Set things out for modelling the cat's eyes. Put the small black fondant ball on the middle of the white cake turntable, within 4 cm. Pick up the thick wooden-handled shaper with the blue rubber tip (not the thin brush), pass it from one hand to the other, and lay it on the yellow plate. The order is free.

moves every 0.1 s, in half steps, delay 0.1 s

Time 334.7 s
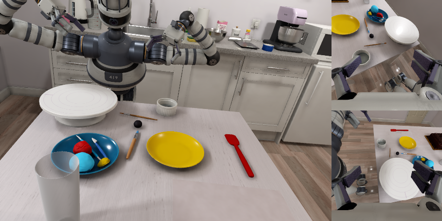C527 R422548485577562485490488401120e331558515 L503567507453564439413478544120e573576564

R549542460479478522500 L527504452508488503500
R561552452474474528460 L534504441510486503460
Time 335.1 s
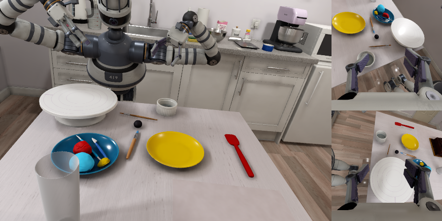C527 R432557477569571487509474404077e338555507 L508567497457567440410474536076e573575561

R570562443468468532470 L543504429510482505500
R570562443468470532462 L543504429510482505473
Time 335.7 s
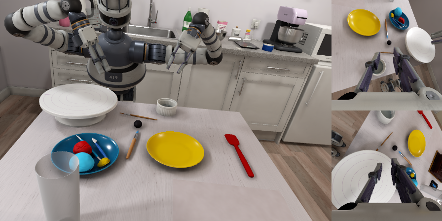C527 R453575460548586483551457425023e363551490 L520568476463573442407466516034e573571551

R570560443466468533500 L541502429510482503500
R570558443466468531500 L541504429510482503500
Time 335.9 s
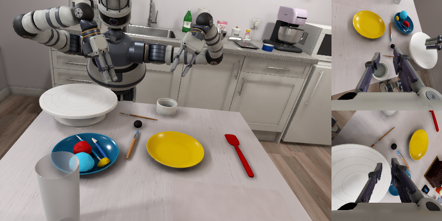C527 R460581454540589478564456437023e373551487 L524569469465575443407464510034e572570546

R570558441468468530500 L541504429510480503500
R570558441466468531500 L541504429510480503500
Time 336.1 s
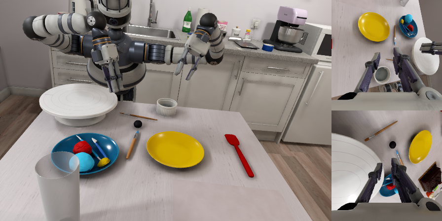C527 R467587448533590473575457449023e383551485 L529569462467577445407463503034e571569542

R570560441466468531500 L541502431510482503500
R570560443466468531500 L539504435510484503500
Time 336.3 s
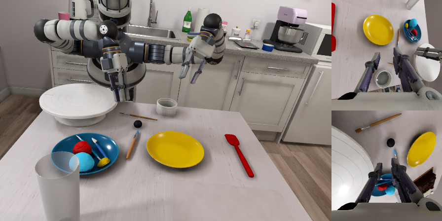C527 R474593443526590466584462463023e393552484 L533570455470579446408461495034e569567537

R566556445468470528500 L534502441508484503500e478490451
R559554452472472526500 L530502448506486504500
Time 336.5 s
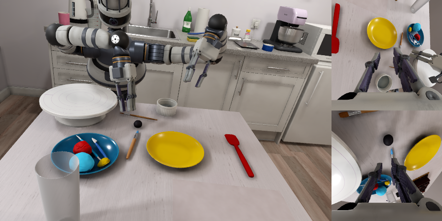C527 R481599437520589460592468476023e404555484 L536570449471580448409460489034e567565532

R545552461479480520500 L525502456504488502500
R530548472489490509500 L521500464504490502500
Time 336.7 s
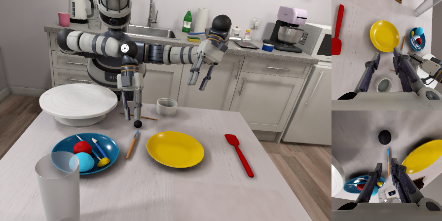C527 R486605432517587454596475487023e413558486 L539570444472581449410459484034e565564527

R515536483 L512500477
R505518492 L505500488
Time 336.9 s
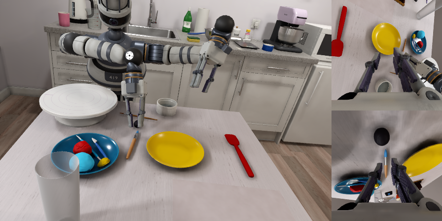C527 R489610430516587452597477490023e418561487 L541570440473582450411459481034e563563524

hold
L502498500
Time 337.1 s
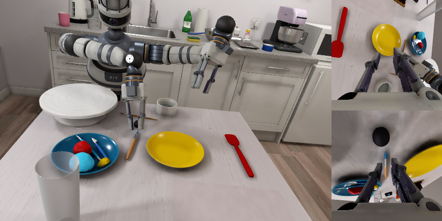C527 R489611429516586452597477490023e419563487 L542570439473582449411459480034e562563523

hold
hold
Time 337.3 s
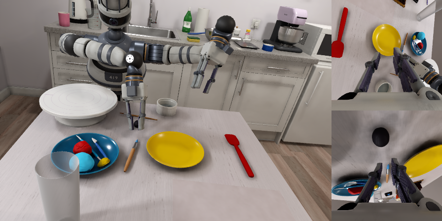C527 R489611429516586452597477490023e419563487 L542570439474582449411459480034e562563523

R501496480492504499500
R499494462484506495500
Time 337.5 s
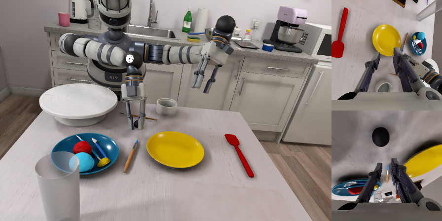C527 R489611429516586451597476490023e419563487 L542570439474582449411459480034e562563523

R499494452481508493500
R499498452482508495500
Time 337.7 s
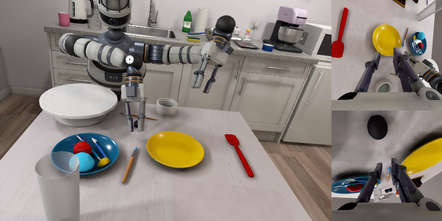C527 R489610425516582446596474489023e420563487 L542570440474582449411459480034e562563523

R503508462488506497500
R506518471492504499500
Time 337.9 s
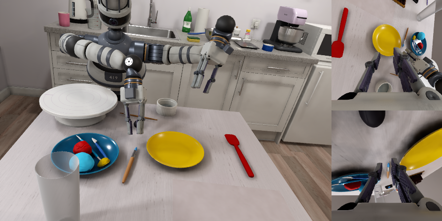C527 R489610420516579441595472488023e420564487 L542570440474582449411459480034e562563523

R505514484
hold
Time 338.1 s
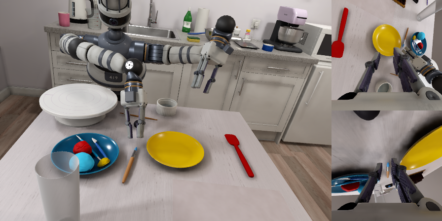C527 R490612417515578439595471488023e423566488 L542570439474582449411459480034e562563523

R500500500
hold
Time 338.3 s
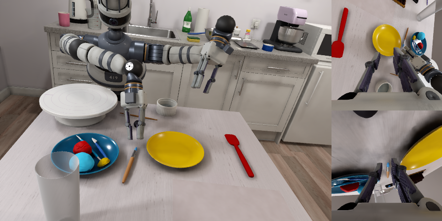C527 R490612417515578439595471488023e423567488 L542570440474582449411459480034e562563523

hold
R491476513504502498503 L483512485502502498497
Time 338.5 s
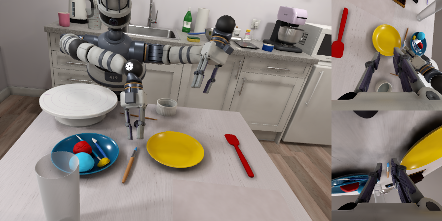C527 R490612417515577439595471488023e423567488 L542570439474582449411459480034e562563523

R478450526508504493505 L464526471502506496494
R459434537523508484500 L447538458499510492500
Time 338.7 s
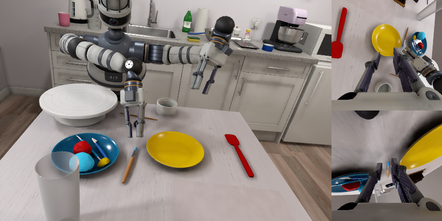C527 R489610419516578440595470487023e422566487 L540572438474582450410460481034e562563522

R447434546536512475508 L440544452499512492492
R440434552546516471500 L436546448499514492500
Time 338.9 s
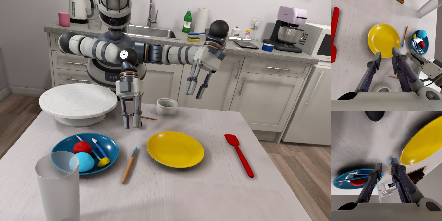C527 R484603423519582446592466481027e416561486 L534576433474583451409463484026e560563519

R438434553548518470500 L436548446499514492497
R438434553550518470503 L436546446499514492500
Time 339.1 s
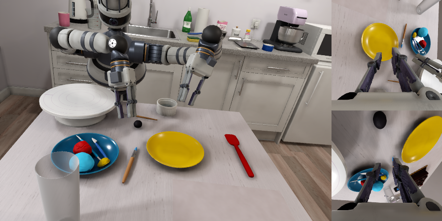C527 R478596428525587457587460470031e407557484 L528580428474584452407465489023e557564515

R438432555550516470500 L436548446499512492500
R438432555550516468500 L436546444497512492500
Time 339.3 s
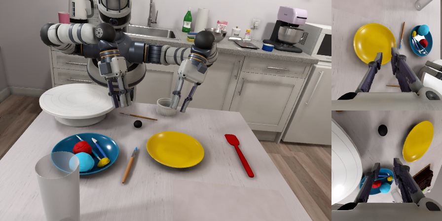C527 R472590433532590470580457458034e399555484 L522585423474585454406468493023e553564510

R438434555550518468500 L434548445497514492500
R438434555550518470500 L434548445499514492500
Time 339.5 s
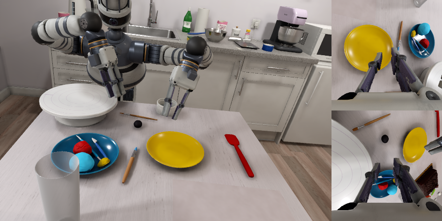C527 R466583439541589482573456447034e391554483 L515590417475586455405470497023e549565505

R438432553550516470500 L436548444499512492500
R438432553548516470500 L438546446497512492500
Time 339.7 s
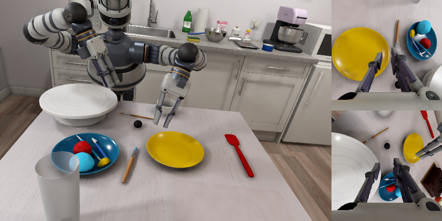C527 R460576444549587494564459436034e383554484 L509595412475587457404473502023e542566500

R440434552548516470500 L438546448497512492500
R443438548546514473500 L445546454497512492500
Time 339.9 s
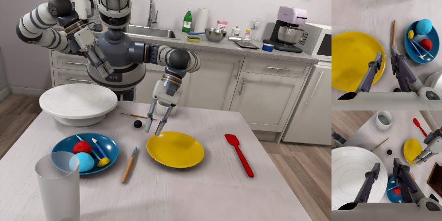C527 R454569449558581504556463426034e376555485 L503599406475587458403476506023e535567495

R449444544540512475500 L455546461500508494500
R460454535533510480500 L470546472
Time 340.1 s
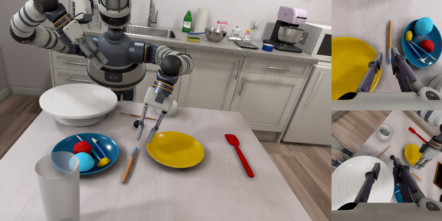C527 R448563454566574512549470418034e370556486 L497604402476588459403478510023e528568491

R470466526525508484500 L481540481498502498500
R483480515515504491500 L491526491
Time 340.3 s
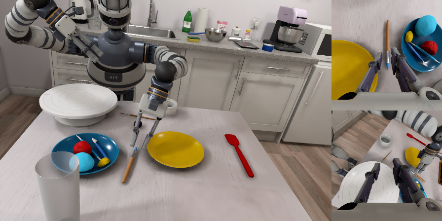C527 R444559457571568517544475414034e365557487 L494609400476588459403479511023e522570489

R492492507 L498510496498500500500
hold
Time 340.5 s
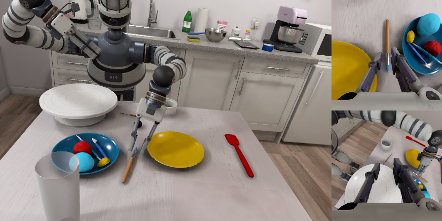C527 R443557458573565519542477412034e362558488 L494611399476588458403479512023e520572488

L500500500
hold
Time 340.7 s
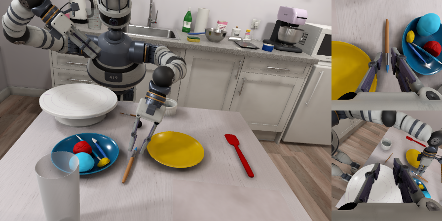C527 R443557458573565519542478412034e362558488 L494611399476588458403479512023e521572488

L500502498
L500506496
L498508496
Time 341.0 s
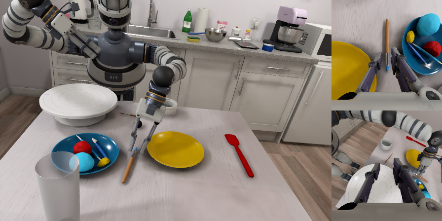C527 R443557458573565519543478412034e362558488 L494611399476588458403479512023e521572488

L498508496
L498508496
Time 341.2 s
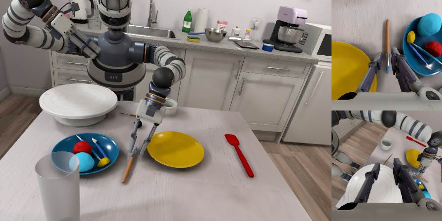C527 R443557458573565519543478412034e362558488 L493612398476588458403479512023e520572488

L498510494
L498510494
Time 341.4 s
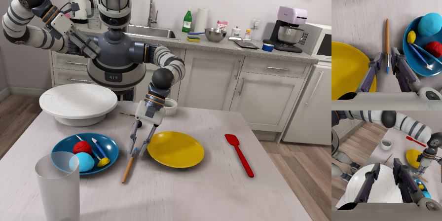C527 R443557458573565519543478412034e362558488 L493613398476588458403479512023e519573488

L498510494
L498508496
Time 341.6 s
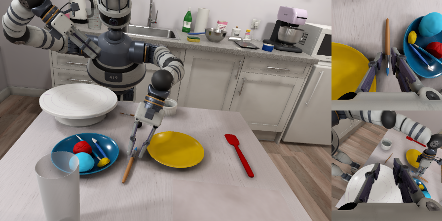C527 R443557458573565519543478412034e362558488 L493614397476588458403479512023e518573487

L498508496
L498508496
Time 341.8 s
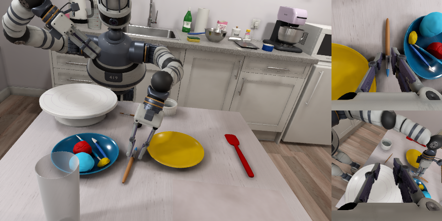C527 R443557458573565519543478412034e362558488 L493614397476588458403479512023e517573487

L498508496
L498508496
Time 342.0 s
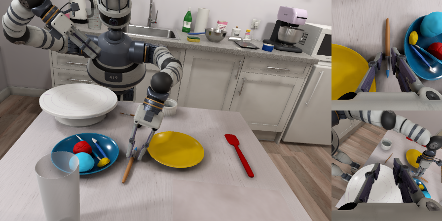C527 R443557458573565519543478412034e362558488 L492615396476588458403479512023e516574487

L498508496
L500500500
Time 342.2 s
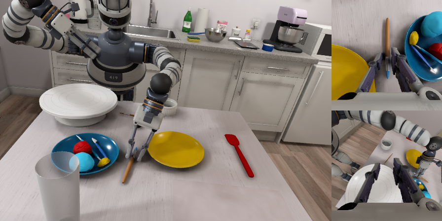C527 R443557458573565519543478412034e362558488 L492616396476588458403479512023e515574487

hold
hold
